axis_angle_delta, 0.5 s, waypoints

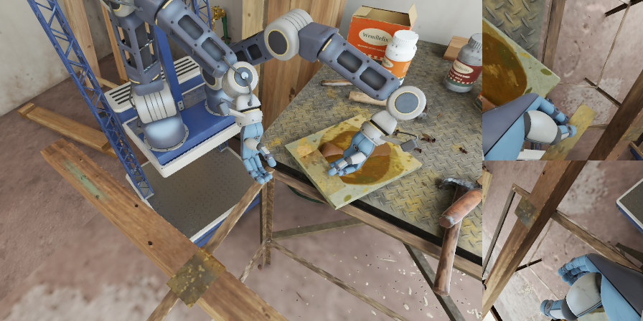R 685 -94 167, 98 -12 -17, -20 -28 -94, 45, tips 13 10 104, 17 68 105, 3 68 105, -10 68 102. L 774 37 130, -21 -97 -14, 4 -15 99, 0, tips 13 -33 105, 17 -42 105, 3 -42 104, -11 -40 103. Camera 981 -374 679, -53 38 -76, 64 77 -6

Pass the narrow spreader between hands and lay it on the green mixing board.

right position: 0.4 -11.9 2.1; rotation: 0.00 -0.20 -0.98 14.5; gripper: 4.5; thumb: 0.0 0.0 0.0; index: 0.0 0.0 -0.1; middle: 0.1 0.0 0.0; ring: 0.0 0.1 0.0
left position: -1.6 8.5 -5.9; rotation: 0.86 -0.46 -0.23 27.9; thumb: 0.1 -1.9 -0.8; index: 0.0 0.7 -0.3; middle: 0.0 0.1 -0.1; ring: 0.1 0.3 -0.1
